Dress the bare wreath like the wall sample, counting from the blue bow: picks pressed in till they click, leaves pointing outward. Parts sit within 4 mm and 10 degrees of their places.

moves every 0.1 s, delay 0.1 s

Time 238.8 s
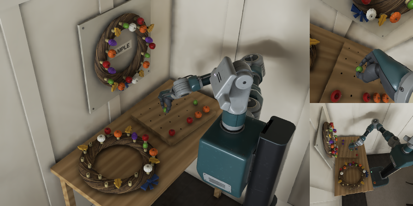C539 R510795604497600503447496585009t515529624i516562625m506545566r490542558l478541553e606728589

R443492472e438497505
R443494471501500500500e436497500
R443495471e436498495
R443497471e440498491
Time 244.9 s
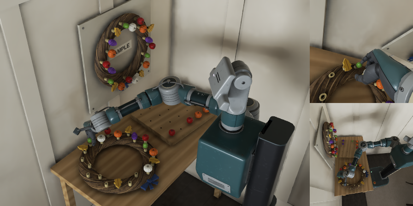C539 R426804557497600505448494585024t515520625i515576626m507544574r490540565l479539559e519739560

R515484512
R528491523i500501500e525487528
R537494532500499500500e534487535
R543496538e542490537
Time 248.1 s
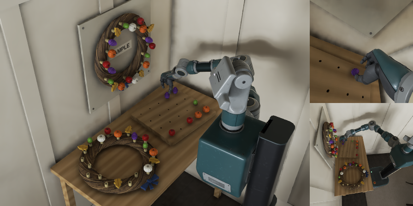C539 R516805658498600504441495581025t515519625i515575626m507544574r490540565l479539559e597731591

hold
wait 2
R502509498
R503518499
R503521499499499500500
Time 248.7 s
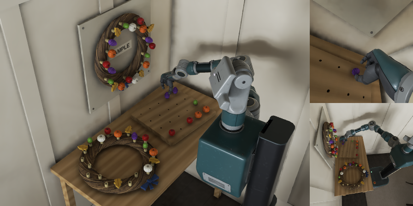C539 R516808658498600504441495581025t515519625i515575626m507544574r490540565l479539559e597732591

R502517498e493502501
R501512498e494502501
R500507498e497502500
R501504498
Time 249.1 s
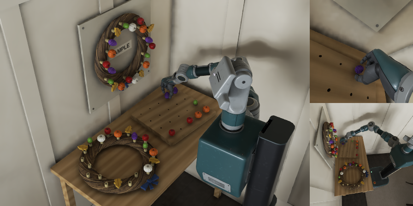C539 R517814658498600503440496580025t515519625i515575626m507544574r490540565l479539559e595733591

hold
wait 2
Rt500506500i500494500
hold
Rt500506500i500494500
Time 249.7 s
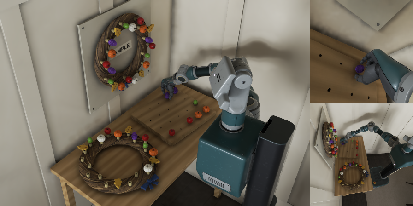C539 R517815658497600503440496580023t515520625i515574626m507544574r490540565l479539559e595734591

Rt500505500i500494500
Rt500501499i500497499
Rt500506498i500493498m500500499r500500499l500500499
Rt501507498i501493498m500500497r500500497l501500497
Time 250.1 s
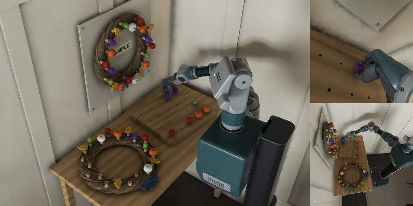C539 R517815658497600503440496580014t515526625i515567626m507544574r490540565l479539559e595734591

hold
Rm500500497r500500497
Rm500500497r500500497l500500498
Rm500500497l500500498
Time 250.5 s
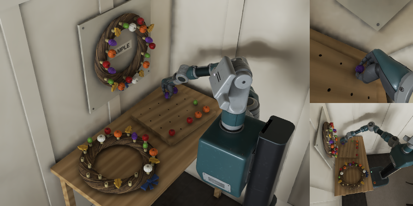C539 R517815658497600503440496580013t515527624i516566625m507544570r491540562l479539556e595734591

Rm500500497r500501498l500501498
hold
R500496498m500500497r499501498l500501499
R500488498
R499478497
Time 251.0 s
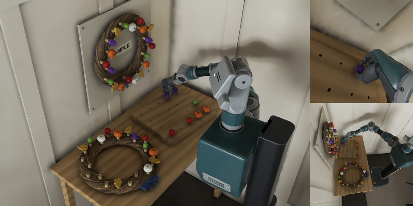C539 R517815658497600503440496580013t515527624i516566625m507544567r490541560l479540554e595734591

R497471494r500501499l500501499
R490470484
R481473469
R471479455e499489501
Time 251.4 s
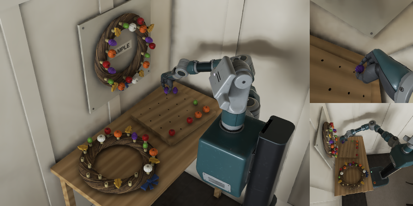C539 R515804656497600503440496580013t515527624i516566625m507544565r490541558l478541553e599730591

R466485448
R464489445
R464492444
R465493443
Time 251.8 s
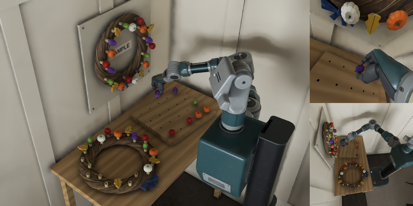C539 R502796636497600504440495580013t515527624i516566625m507544565r490542558l478541553e596727591

R464494443e472497502
R464495444e466495501
R463495444e462495499
R464496444e459497497
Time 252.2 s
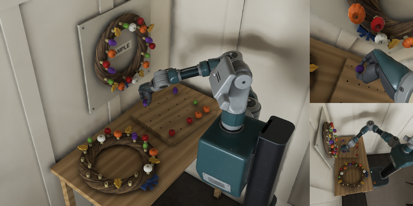C539 R486793612497600503441495580013t515527624i516566625m507544565r490542558l478541553e585727592

R464495444e456498495
R464496444e454499492
R464496444e451499488
R464497444500500499500e450500485
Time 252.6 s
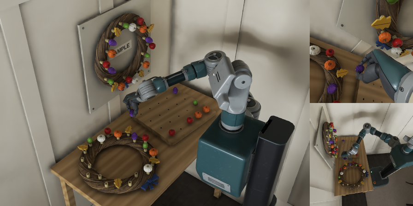C539 R470791589497600503441495580013t515527624i516566625m507544565r490542558l478541553e566726590

R464497444e449499480
R464497444e449499476
R463497444e450499472
R462498445e450502469
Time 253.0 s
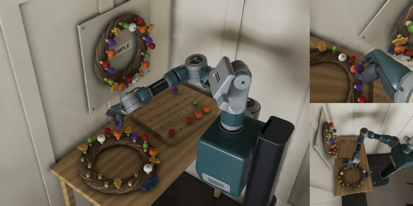C539 R455790566497600503441496580013t515527624i516566625m507544565r490542558l478541553e545726582

R462498446e452502463
R461499448e455503459
R459499452e458504456
R461501465e467504460
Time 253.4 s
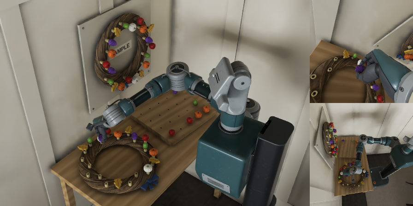C539 R438789543498600503441496580013t515527624i516566625m507544565r490542558l478541553e524728567

R465502482
R471503499
R476507510
R482508514
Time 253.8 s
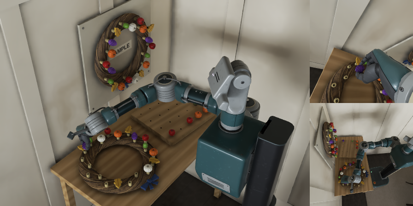C539 R423790534498600503441497580013t515527624i516566625m507544565r490542558l478541553e513730553

R491508509
R497507502
R500505500
R501503500501500501500
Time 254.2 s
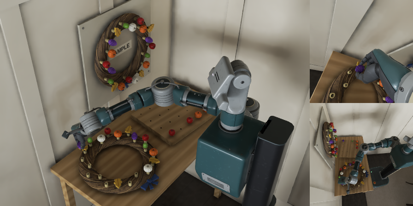C539 R418792538498600503441497580013t515527624i516566625m507544565r490542558l478541553e511733550

hold
hold
hold
R500511499
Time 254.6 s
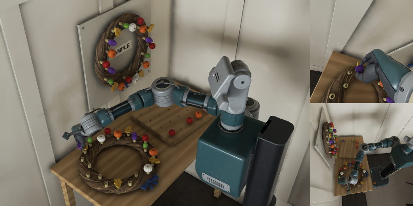C539 R418793538497600503441496580013t515527624i516566625m507544565r490542558l478541553e511733550

R499521500
R499525500
R499521500e498517494
R500517499500500500500e499516495
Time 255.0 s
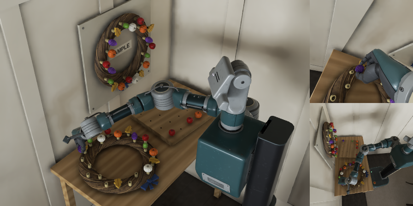C539 R417800538497600503441496580013t515527624i516566625m507544565r490542558l478541553e511737549

R501513499e499514496
R501509499e501509498
R501508499e499508497
Re500506498
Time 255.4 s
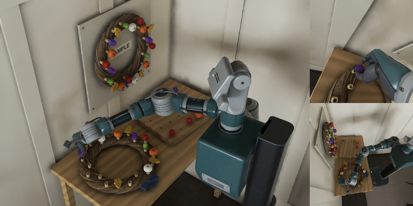C539 R417806539497600503441496580013t515527624i516566625m507544565r490542558l478541553e511743547

R500502499
R501501499
hold
Rt501505499i500496499
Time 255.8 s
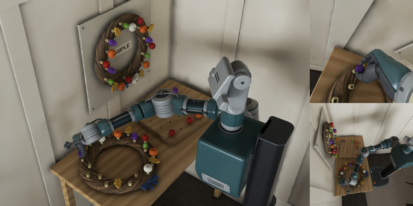C539 R417807538497600503441496580013t515527624i516566625m507544565r490542558l478541553e512745547

R500503499t500502500i500499500
R500505499t500499500i500501500
R501505499t500499500i500501500e499507497
R501503500t500498500i500502500e500508498
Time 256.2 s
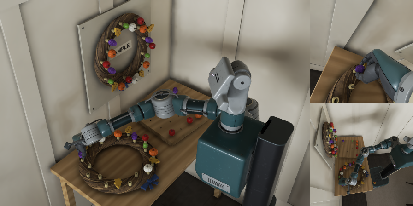C539 R417808538497600503441496580014t515526624i515567625m507544565r490542558l478541553e512746547

R501501500t500497500i500502500
R501498499t500494500i500506500m500500501r500500501l500500501
R501489498m500499505r500500503l500500502
R502480496m500500506r500500504l501498505
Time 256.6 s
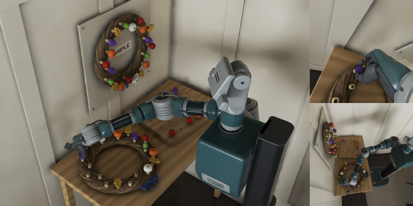C539 R417808538497600503441496580019t515523624i515570625m507544565r490542558l478541553e512748547

R505479493i500502500m500500506r500500504
R508485490m500500504r500500503
R509492489m500500503r500500502l500500502
R509499488r500500502l500500502
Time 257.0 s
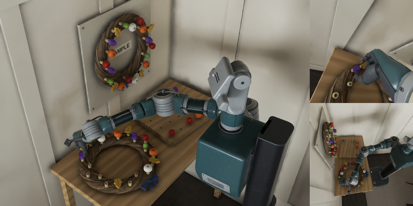C539 R419800536497600503441496580024t515519624i515574625m507543572r490541563l479539558e513745549

R506505491
R504509495r500499501
R502510498r500499501
R501510499
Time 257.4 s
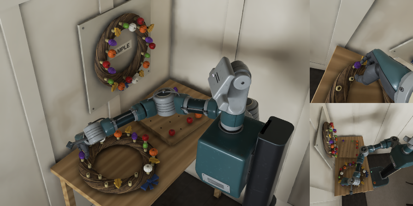C539 R422801533497600503441496580025t515519624i515574625m507544574r490541565l479539560e513746550

R501510499
R501512499
R501512499
Ri499501501
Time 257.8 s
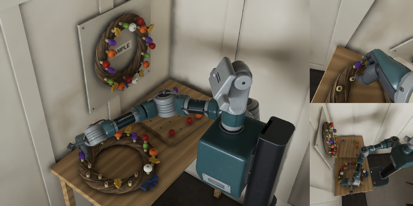C539 R421802533496600504441494580024t515519624i515574625m507544574r490540566l479539560e513747549

hold
Ri499502501
Ri500503501
R502509499t500497500i500506501
R501499499t500495500i500510501
R502489500i500511501e499488504
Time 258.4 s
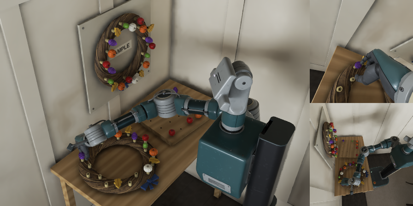C539 R421803533495600504441494580024t515519624i515573625m507544574r490540566l479539560e513747549

R507484505
R517484509i500499499
R532490518
R542494525i500497499
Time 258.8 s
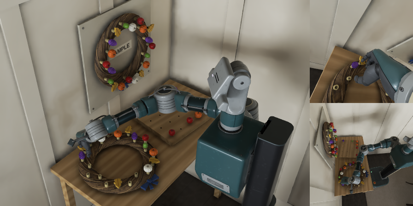C539 R424798535497600503441496580034t515514624i515583626m507544574r490540566l479539560e515744554

R549497531500500499500i500499500e538495544
R552498533e543494543
R554499533e548495541
R554500532e549495536
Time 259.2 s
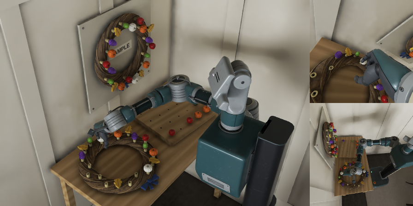C539 R443796547497600503441496580033t515514624i515580625m507544574r490540566l479539560e531742571

R554500532e553493533
R554500533
R554501533
R553501532
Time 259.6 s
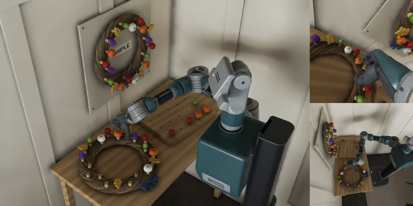C539 R466795561497600503441496580033t515514624i515580625m507544574r490540566l479539560e554741585

R553501532e562490515
R553501532e566487511
R553502532e566487505
R553503532
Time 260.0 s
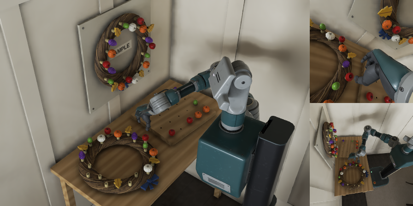C539 R489795575497600503441496580033t515514624i515580625m507544574r490540566l479539560e580738591

R552502532
R552502532
R552502532
R553503532
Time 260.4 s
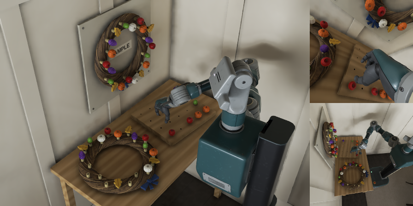C539 R511797590498600503440496580033t515514624i515580625m507544574r490540566l479539560e608733589

R552503532
R552504532500500501500
R552504533
R552505532e539487472
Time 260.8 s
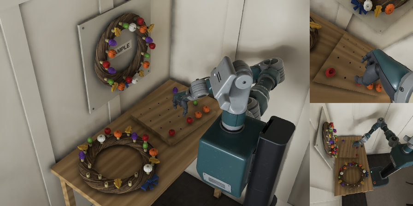C539 R533798604497600503440496580033t515514624i515580625m507544574r490540566l479539560e630727579

R545505528e529491476
R537507523
R525509515
R514511508
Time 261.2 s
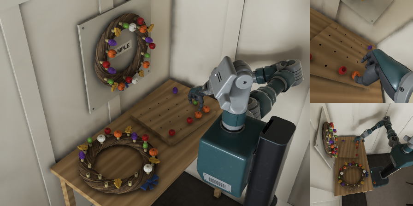C539 R553800616497600503440496580033t515514624i515580625m507544574r490540566l479539560e643722569

R505510503
R501509500
R500506498
R500504498
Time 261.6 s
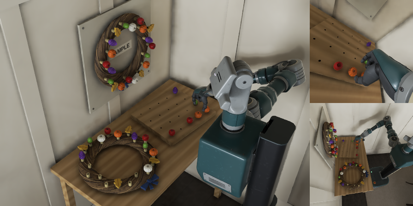C539 R557804619497600503440496580033t515514624i515580625m507544574r490540566l479539560e644722568

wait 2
R500501499
hold
R500502499
R500509498500501500500
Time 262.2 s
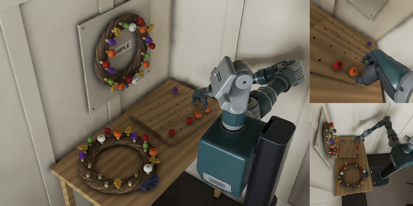C539 R557805618497600503440496580033t515514624i515580625m507544574r490540566l479539560e643722569

R499516498
R499519498
R499519498
R500516498
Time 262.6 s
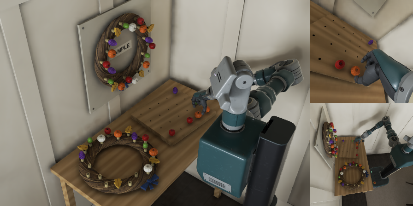C539 R557810618498600503441496581033t515514624i515580625m507544574r490540566l479539560e641723570

R500514498
R500510499
R500507499
R500504499
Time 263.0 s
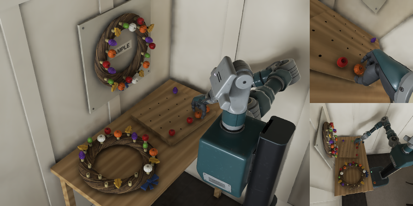C539 R557816618498600503441496580033t515514624i515580625m507544574r490540566l479539560e639724572

hold
hold
hold
Rt500505500i500494500
Rt500511500i500489500
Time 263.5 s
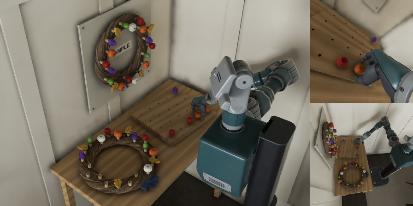C539 R557817618498600503441496580032t515514624i515580625m507544574r490540566l479539560e639725573

Rt500503500i500497500
Rt501506499i501495499m500500497r500500497l500500497
Rt500499500i500498500m499500500r500500501l501500500
Rt501504499i501493499m500500499r500500499l500500499
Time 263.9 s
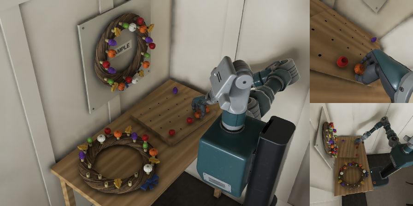C539 R557817618498600503441496580022t515521624i515573625m507544572r490540564l479539558e639725573

Rt500505500m500500497r500501498l500501498
Rr500500497l500500497
Rm500500497r500500497l501500498
Rt500506499i500494499m500500497r500500497l500501498
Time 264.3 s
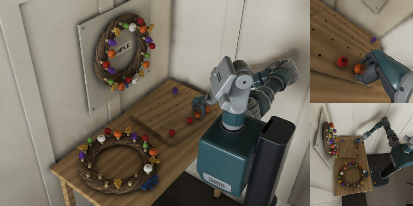C539 R557817618498600503441496580021t515521624i515571625m507544570r490540562l479540556e639725573

Rm500500497l500501498
Rr500501498l500500498
Rm500501498r500501498l500500498
R500496498
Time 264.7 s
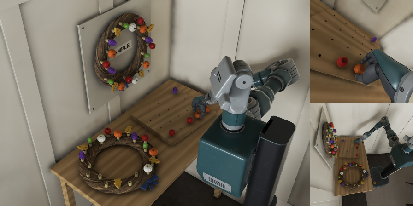C539 R557817618498600503441496580021t515521624i515571625m507544566r490541560l479540554e639725573

R500489498
R499479498
R499469498500501500500
R492464493500502500500
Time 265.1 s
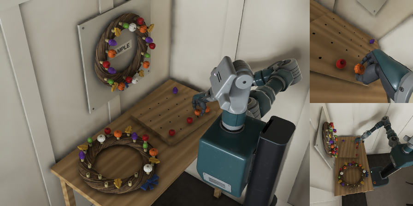C539 R556810618498600503441496581021t515521624i515571625m507545565r490542558l478541553e641723571

R480467485500502500500
R466474476500503500500
R455481469500504499500
R450487465500504499500
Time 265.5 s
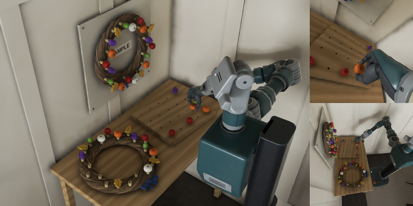C539 R547797611497600503445496583021t515521624i515571625m507545565r490542558l478541553e641723571

R448492464500503500500
R448495463500503500500
R448496463500504500500e444514527
R448497463500504499500e437511524
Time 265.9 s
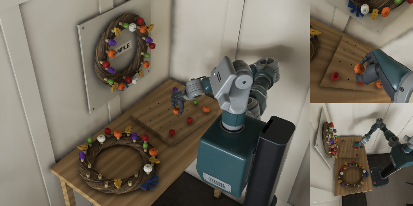C539 R524793596498600503449496586021t515521624i515571625m507545565r490542558l478541553e623729583

R448497464501504499500
R448498463501504500500
R448498463500503500500
R449498463500503500500e429506499
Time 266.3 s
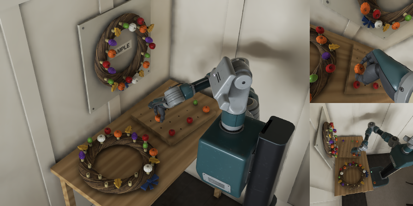C539 R502792581498600504454496589021t515521624i515571625m507545565r490542558l478541553e595735591

R449498464500504500500
R448498464501504500500
R448500463500504500500
R447500463500504500500e436503476
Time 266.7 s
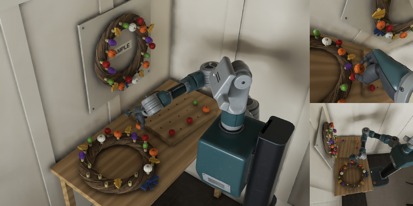C539 R480791566499600504459496591021t515521624i515571625m507545565r490542558l478541553e564738589

R448500463501504500500e439501471
R448499463501503501500e442500466
R448500463500503501500e446500462
R448500463500504501500
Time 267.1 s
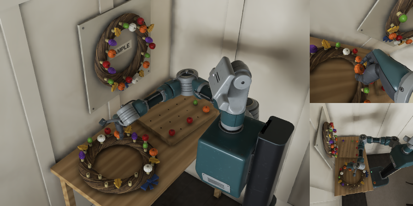C539 R457790551499600504464496593021t515521624i515571625m507545565r490542558l478541553e538740577

R447500463500504501500
R450502465500503501500
R454503468501503501500
R464504475501503501500e472497456
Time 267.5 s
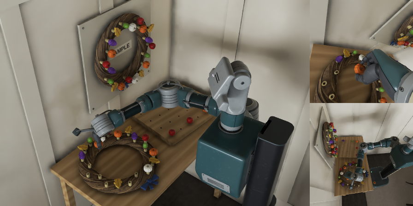C539 R436791536499600504470496595021t515521624i515571625m507545565r490542558l478541553e518741558

R475505482e481496467
R487506491500501501500
R495507497
R500507500
